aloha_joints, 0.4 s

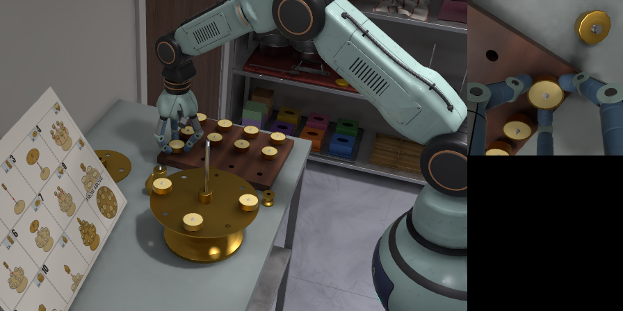R joints 32 48 73 5 54 -18, 505 -330 44, -1 0 -100, 96 -28 -1, 34, tips 0 -24 146, 21 13 147, -23 13 147. Torso joints 279. Base. Camera 394 942 901, -2 -82 -57, -100 -2 6
[0.561, 0.833, 1.268, 0.085, 0.935, -0.320, 0.24, 0.000, -0.024, 0.146, 0.021, 0.013, 0.147, -0.023, 0.013, 0.147, 0.279, 0.000, 0.000, 0.000]

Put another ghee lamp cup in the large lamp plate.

[0.548, 0.691, 1.391, 0.082, 0.951, -0.344, 0.13, 0.000, -0.018, 0.144, 0.011, 0.007, 0.143, -0.014, 0.008, 0.143, 0.279, 0.000, 0.000, 0.000]
